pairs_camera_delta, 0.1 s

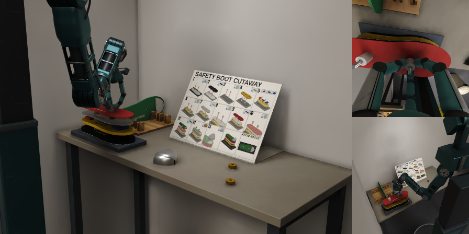R -251 -48 1829, 0 96 27, 40 25 -88, 17, tips 0 -18 152, 15 9 152, -13 7 153. Base. Camera 662, 0 -96 -27

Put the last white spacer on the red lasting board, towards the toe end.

position x=+0 y=+1 z=+0 rotation rx=+0.1 ry=+0.0 rz=+0.0 grip=-15 thumb thumb_x=+0 thumb_y=+4 thumb_z=-2 index index_x=-3 index_y=-4 index_z=-2 middle middle_x=+4 middle_y=-5 middle_z=-3 | base forward=+0 left=+0 turn_left=+0.0
